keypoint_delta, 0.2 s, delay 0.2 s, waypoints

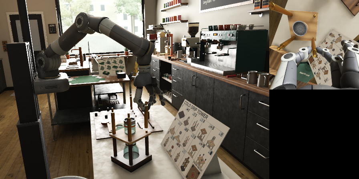R 41 352 1050, 2 100 2, 71 -3 70, 10, tips 0 -19 175, 30 96 176, 0 15 177, -30 95 176. Base. Camera 1427, -1 25 97, 100 4 0

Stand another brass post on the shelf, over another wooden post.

R500501501507501507492501493t500527486i500500500m500460475r500499500 B500500500
